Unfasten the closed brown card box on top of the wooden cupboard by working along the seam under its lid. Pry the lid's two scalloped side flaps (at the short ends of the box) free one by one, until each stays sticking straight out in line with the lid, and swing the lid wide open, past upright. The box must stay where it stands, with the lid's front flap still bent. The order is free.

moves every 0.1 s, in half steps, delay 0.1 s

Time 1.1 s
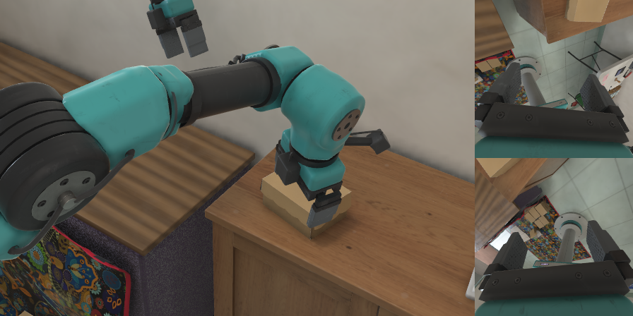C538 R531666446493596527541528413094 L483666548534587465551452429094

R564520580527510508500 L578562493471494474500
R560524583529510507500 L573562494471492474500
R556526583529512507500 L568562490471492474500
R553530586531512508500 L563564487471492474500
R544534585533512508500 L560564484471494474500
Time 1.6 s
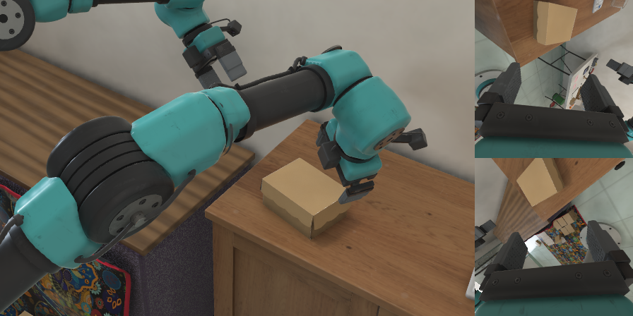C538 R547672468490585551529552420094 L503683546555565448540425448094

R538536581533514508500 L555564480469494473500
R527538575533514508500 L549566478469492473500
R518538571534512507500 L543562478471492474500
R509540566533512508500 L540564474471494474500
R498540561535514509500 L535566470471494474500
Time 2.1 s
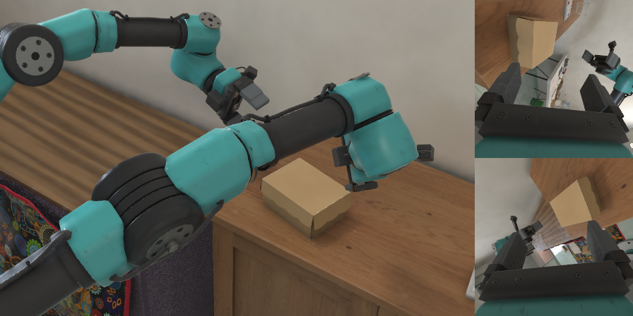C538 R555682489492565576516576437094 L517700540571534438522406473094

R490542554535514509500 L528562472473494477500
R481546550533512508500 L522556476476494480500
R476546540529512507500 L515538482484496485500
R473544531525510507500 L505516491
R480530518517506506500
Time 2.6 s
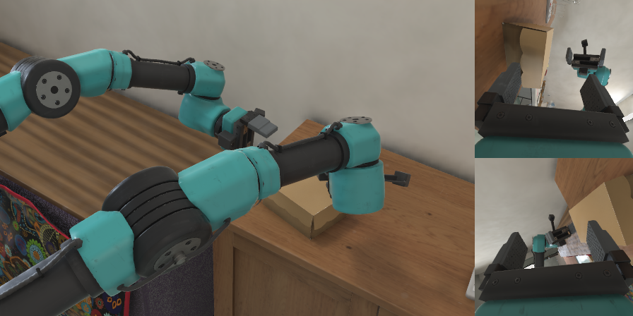C538 R551694503498539592503592461094 L523714534577509437506400493094

R491514507
R497502501 L500502500
hold
hold
hold
R480508531 L512518492
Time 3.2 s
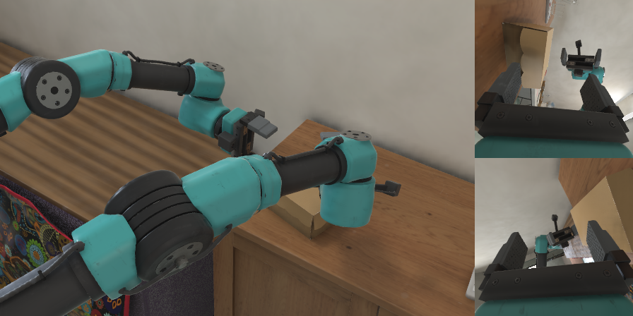C538 R549697505498534594500594466094 L523714534577509437506400493094

R462518560 L522534483498498499500
R461532564 L525530480
R471538547 L523510479
R480538529 L519502477
R491528514 L517498479
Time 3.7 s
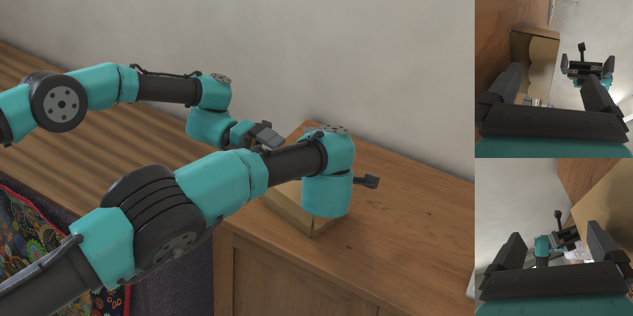C538 R541703517498535594500594465094 L528719530578508438505400494094

R497516503 L511490489
L503484499
L496484505
L493492508
R497506501500500500500 L489492511
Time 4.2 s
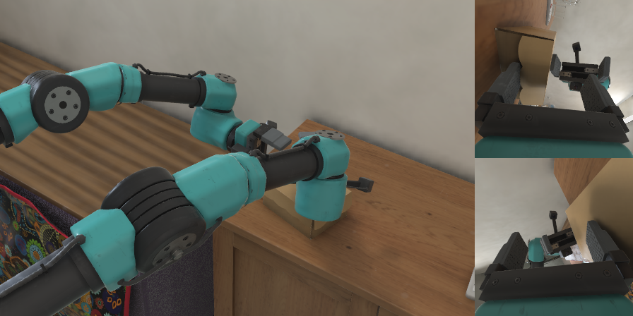C538 R540706518498534594501594466093 L530717528578508438506400494094

L489490511
L489488511
L491486512
L491482512
L493478508
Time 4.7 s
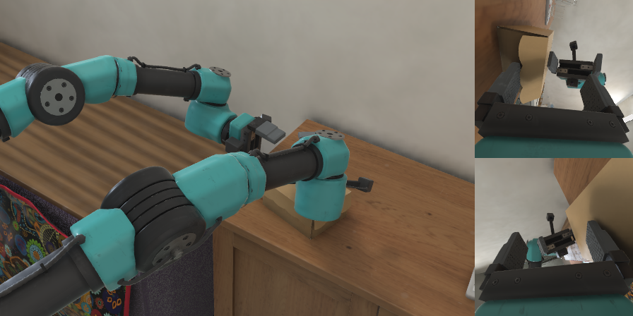C538 R540706518499534594501594466093 L527715531578509438506400494094

L496472505
R500502500 L496472505
R504490495 L485484516
R512476485 L474494529
R531474463 L478476524
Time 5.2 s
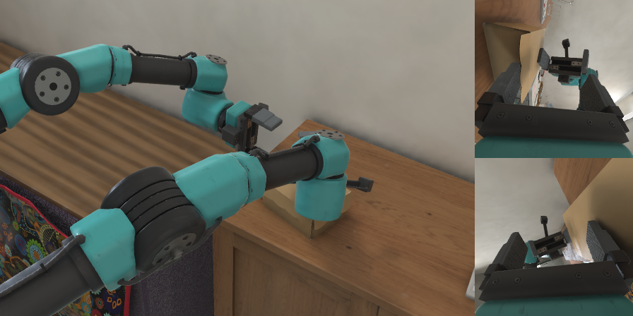C538 R540706518498534594501594466094 L524709534578508438506400494094

R551484440502500501500 L493458506503500503500
R561494429509500499500 L517464483510500512500
R561498431519498496500 L536480462517500523500
R556510438528498494500 L549492446520500527500
R545520451533500493500 L554498442519498524500
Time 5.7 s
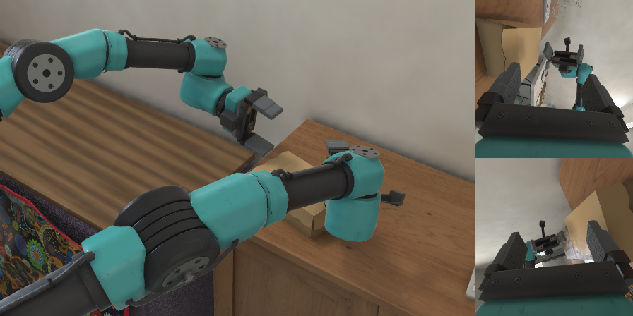C538 R553702503498528596502596472094 L526702532576520439515402487094

R529544468527500495500 L562506432513498516500
R511562487519498496500 L565508426504500506500
R499568502511498498500 L555514435
R493560506 L543516450
R493536506 L525522473
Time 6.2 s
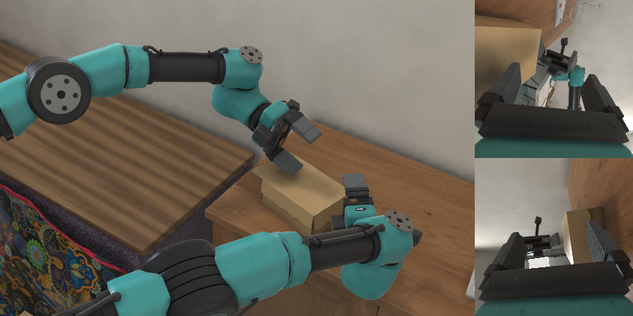C538 R560714496498507600506600493094 L541703514573534441527406479094

L512526485
L503516497
hold
hold
R494502511 L500506500
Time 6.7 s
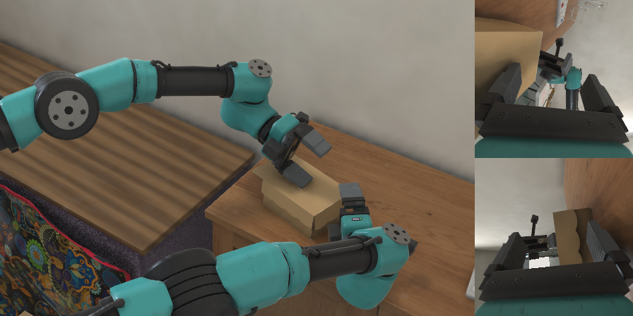C538 R559719496498507600506600494094 L545706511573534441527406479093

R487502518
R484502520
R488498515
R493490508
R499482504
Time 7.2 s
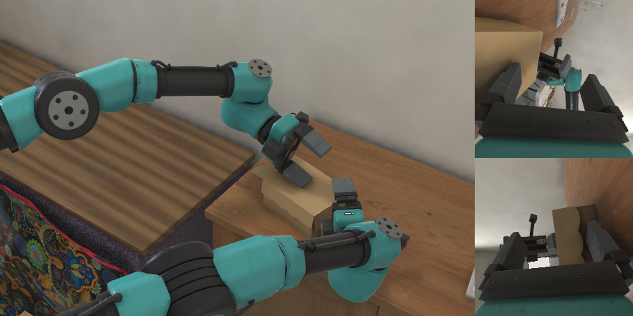C538 R556719500498507600506600493094 L545706511573534441527406479093

R503486499
R507492492
R511490489
R511488487
R511488487
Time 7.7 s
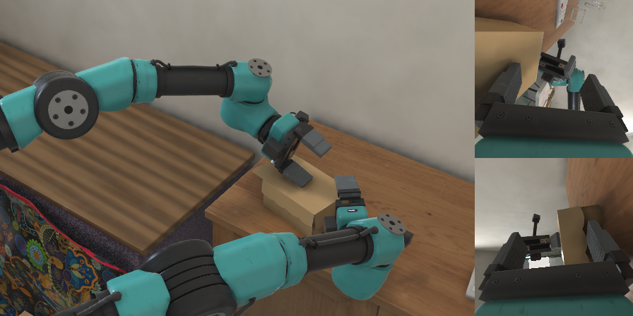C538 R557716499498507600506600493094 L545706511574534441526406479092

R511486487
R511486487
R511480489
R507476494
R499474497 L502504501497500501500
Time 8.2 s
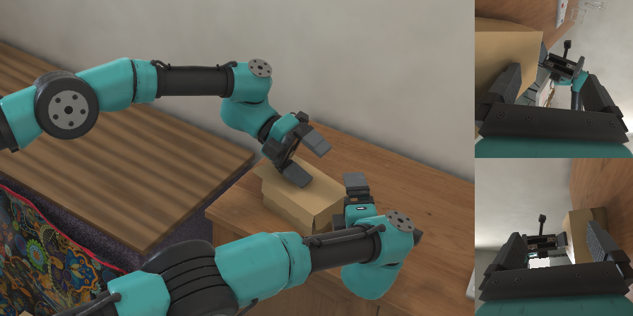C538 R560711496498507600506600493094 L545706511573534441527406478093

R488486493499500504500 L509492510491496507500
R480502484498500506500 L517480522485492516500
R476512480499500508500 L517480534484482515500
R473510481498500510500 L511488543484472513500
R473506486498500510500 L508492552485468511500
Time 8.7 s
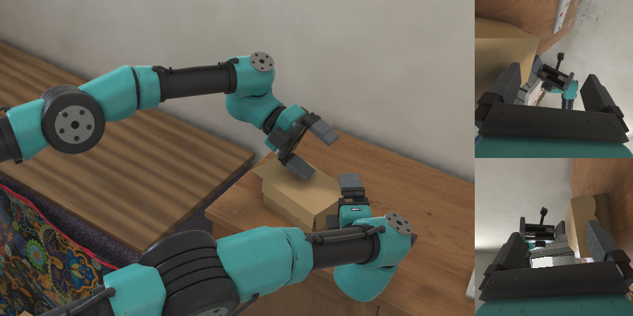C538 R556710492498507600501600493094 L548703516576536445537408492094

R477504487500500511500 L506496552486470510500
R482500491508500507500 L507500550489470513500
R488498498514498503500 L509500544492470516500
R493496502516498502500 L512506541495470519500
R495492502515500499500 L512510541497470520500
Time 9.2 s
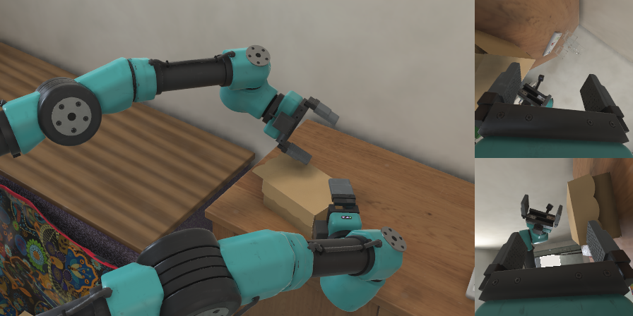C538 R551710490498501600494600499094 L550703530584541464548414515094

R497494501511500500500 L511518534497470520500
L508522524497472520500
L504526512499482513500
L501524503
L500518500
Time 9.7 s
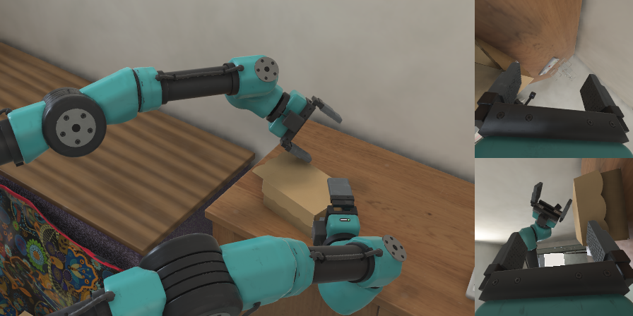C538 R550709490497495600494600505094 L552708537583553481556422528094

hold
hold
L501488496501506496500
L500472489502514490500
L495470479502522484500
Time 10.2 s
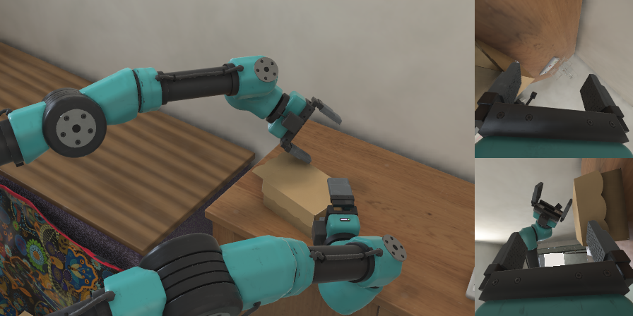C538 R550709490497495600494600505094 L552707536583551479555421526094

L491478469503528480500
L487486461504530478500
R504502500498500499500 L489490457504530478500
R518508503492500493500 L490496453509532482500
R534516507488500487500 L491502450512534485500
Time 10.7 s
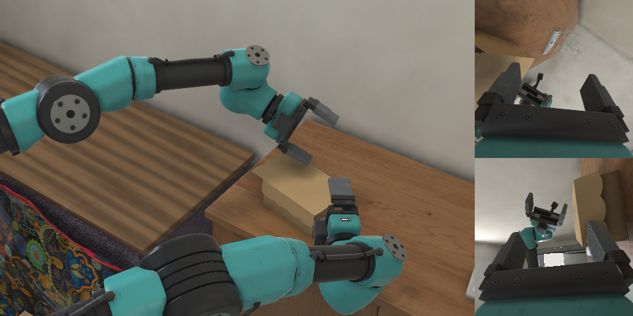C538 R551709490497496600495600504094 L549702527583537459544411510094

R537524516488500487500 L493504446513534488500
R530530522489500489500 L492506448514532490500
R522532528492500493500 L489508455515528489500
R513532528495502496500 L486512465514522486500
R499524530 L485518477513512488500
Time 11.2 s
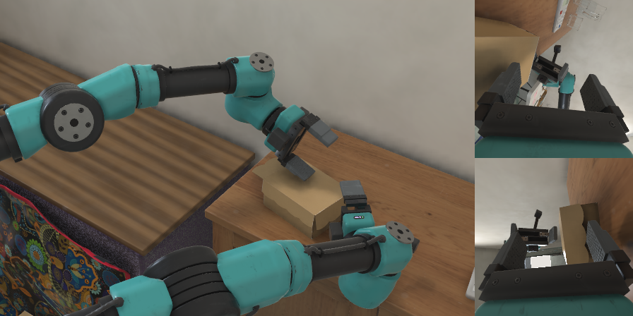C538 R559716495497506600505600494094 L547704513573535442533407486094

R490512526 L488520487510504491500
R486502520 L493514495505500493500
R486498514498500499500 L496508499501500498500
R493490508
R499482504
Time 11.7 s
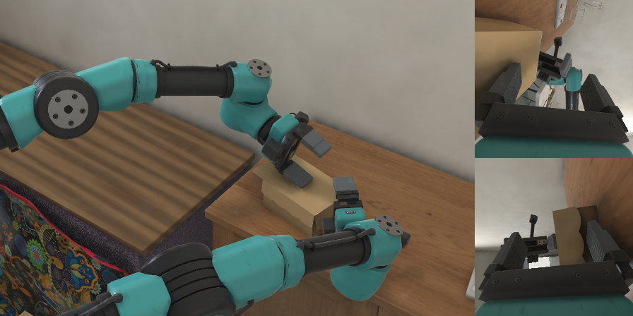C538 R556718501498507600506600493094 L545706511574533442526406479093

R500482500
R503490497 L501508498
R504492495
R505494493
R503494497 L501508498
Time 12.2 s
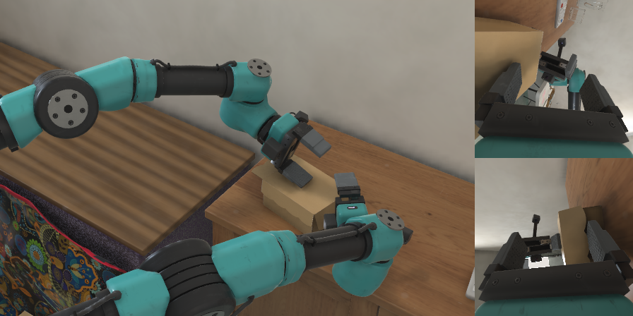C538 R557715500498508600506600493094 L545706511574534441526406479092

R502496501502500501500
R499498502
hold
R500498500
R501494496
R503488493
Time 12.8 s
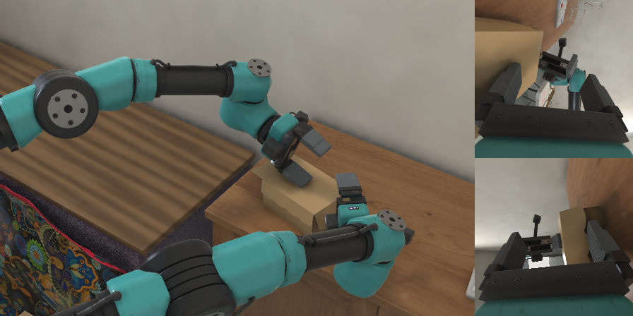C538 R557715500498507600506600493094 L545706511574534441526406479092

R506486489
R509484488
R509482488
R507478492
R504476495
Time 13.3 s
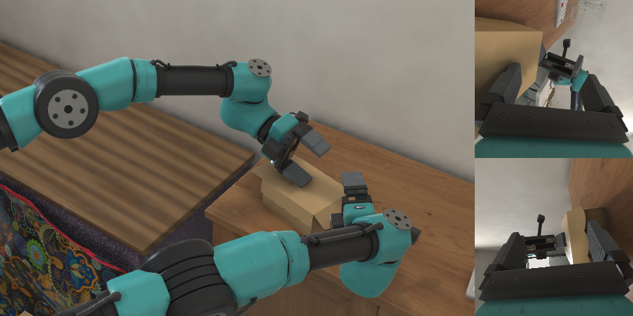C538 R560712497498507600506600493094 L545706511573534441526406479093

R500478496 L504504500499500502500
R488492491500498504500 L512492509492496510500
R480504484500500506500 L517480522485490516500
R476510480499500508500 L517480534484482515500
R476508480498500510500 L513488545482474513500
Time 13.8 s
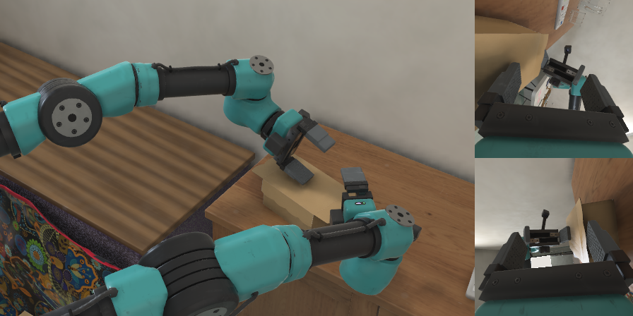C538 R558708494497507600503600493094 L547704513573535442533407485094

R476508484498500510500 L509494550485468511500
R477504487500500511500 L506494552488468510500
R482502491506500507500 L507498548489470513500
R489498496514500503500 L509504544490470515500
R493494502516500502500 L512506541493470519500
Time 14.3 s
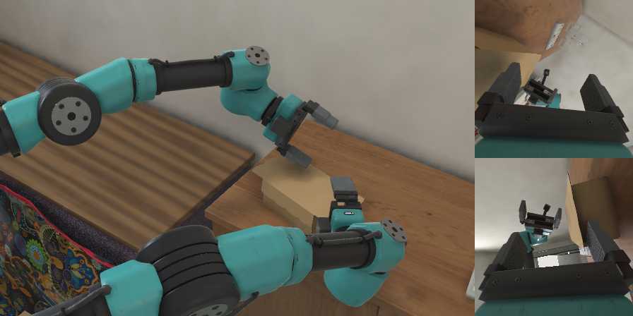C538 R552709490497505600495600494094 L549703526583538458545411509094

R494492504515498499500 L512510541497470520500
R497494501511498500500 L511516534498470521500
R500498500 L508522524498472521500
R500500500 L506526513499482513500
L502526505500492504500
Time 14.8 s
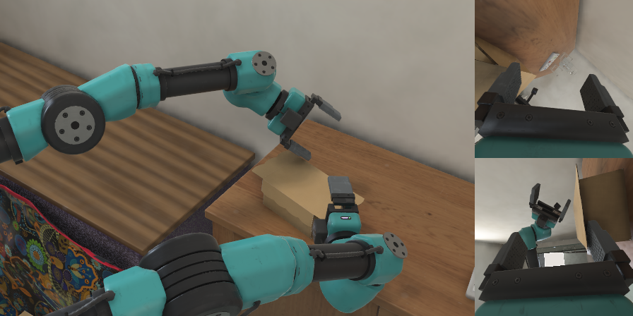C538 R550708491497495600494600505094 L551706536583551478556421526094

L500518500
L501506498500500500500
L501506498
hold
R500500500499502502500
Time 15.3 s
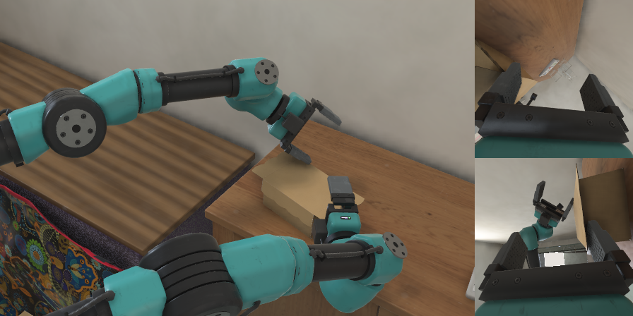C538 R550708491496495600494600505094 L552709537583553481556422529093

R504494501499504508500
R508486501501506515500
R513482501500508522500
R515480499500510528500
R515480499501512530500
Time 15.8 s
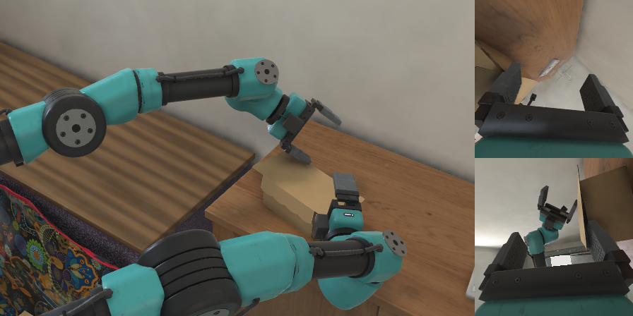C538 R552706491501495600484598506094 L552709537583553481556422529093

R515482499503512531500
R517482500503510531500
R516484502504510529500
R515486501505510527500
R513490501504508523500 L501500498
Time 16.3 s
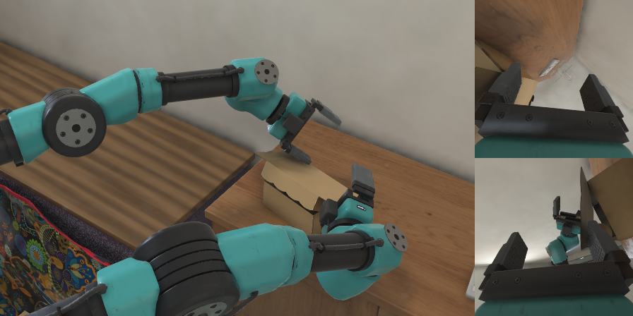C538 R556701491513495599456589511094 L552709537583553481556422529093

R508492501501504513500 L498472495504502495500
R504496501500502504500 L494440489507502492500
L481428478510502491500
L469440464509504493500
L459448456509506493500
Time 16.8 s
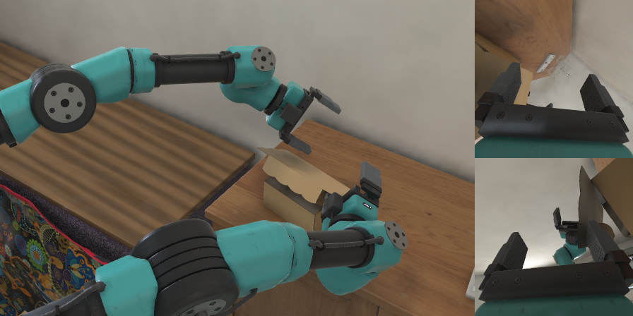C538 R558699491518495598447584514094 L550699534585550483552418524094

L448456440512506492500
L443464431512506490500
L448478435511504487500
L456490442511504487500
L460498446509504486500
